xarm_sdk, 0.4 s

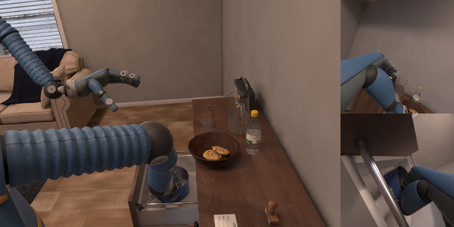R 743 -32 626, 44 -7 -90, 42 90 13, 0, tips 27 64 197, 38 89 199, 8 89 199, -22 96 192. L 694 167 1145, 41 -80 -44, -89 -25 -38, 154, tips 26 17 196, 37 -167 199, 7 -168 200, -22 -169 194. Camera 126 -827 1584, 57 69 -45, 74 -67 -10
right.set_servo_cartesian([742.9, -31.5, 626.2, 171.6, 24.9, 151.4])
right.set_gripper_position(0)
right.move_thumb(27.0, 63.6, 197.3)
right.move_index(37.6, 88.8, 198.8)
right.move_middle(7.6, 89.0, 199.0)
right.move_ring(-22.4, 95.5, 192.1)
left.set_servo_cartesian([694.2, 167.4, 1144.9, -139.4, -54.2, -109.2])
left.set_gripper_position(850)
left.move_thumb(26.4, 17.3, 196.4)
left.move_index(37.1, -167.0, 198.5)
left.move_middle(7.0, -167.6, 199.6)
left.move_ring(-22.1, -168.6, 193.7)

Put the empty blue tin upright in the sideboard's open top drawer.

right.set_servo_cartesian([742.7, -31.2, 626.0, 171.6, 25.2, 151.5])
right.set_gripper_position(29)
right.move_thumb(27.0, 60.0, 197.3)
right.move_index(37.4, 92.4, 198.9)
right.move_middle(7.6, 92.9, 199.2)
right.move_ring(-22.6, 99.3, 192.2)
left.set_servo_cartesian([693.6, 167.1, 1145.6, -139.3, -54.1, -109.3])
